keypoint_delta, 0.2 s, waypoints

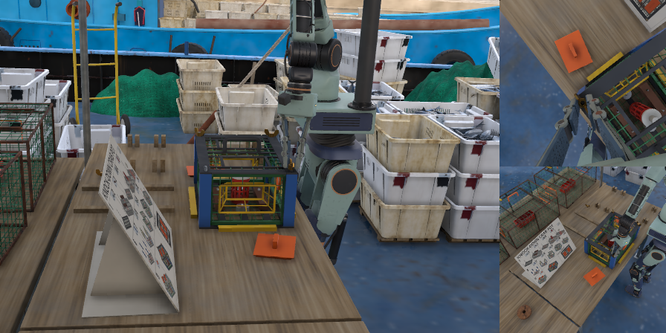R 135 491 1600, -4 99 -14, -96 0 27, 17. Base. Camera 681, 1 31 95, 100 -4 0

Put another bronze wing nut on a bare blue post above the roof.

R499501500511500497487500503 B500500500
